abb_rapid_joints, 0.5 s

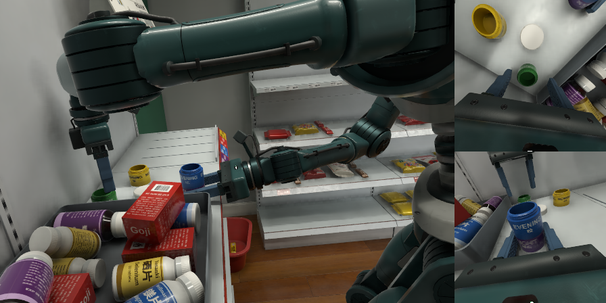R joints 22 -3 -72 86 -45 -37 67, 426 219 898, 76 62 -17, 63 -77 0, 48. L joints 84 48 -89 74 -92 85 -92, 548 334 948, 0 -1 -100, -89 46 0, 74. Torso joints 431. Base. Camera -26 646 1202, 59 -73 -34, -80 -60 -8
T_ROB_R: MoveAbsJ [21.9,-2.8,-71.8,86.4,-45.3,-36.8,66.5], vmax, fine, tool0;
T_ROB_R: g_MoveTo 48.1;
T_ROB_L: MoveAbsJ [83.8,48.4,-89.2,73.7,-92.2,85.0,-92.2], vmax, fine, tool0;
T_ROB_L: g_MoveTo 73.7;
Set_torso [431.0];
Set_base [0.0,0.0,0.0];

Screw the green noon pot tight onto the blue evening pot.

T_ROB_R: MoveAbsJ [22.0,-2.8,-71.8,86.3,-45.3,-36.7,66.6], vmax, fine, tool0;
T_ROB_R: g_MoveTo 38.4;
T_ROB_L: MoveAbsJ [83.5,47.2,-88.9,69.7,-92.3,84.2,-91.3], vmax, fine, tool0;
Set_base [0.0,-0.1,0.0];
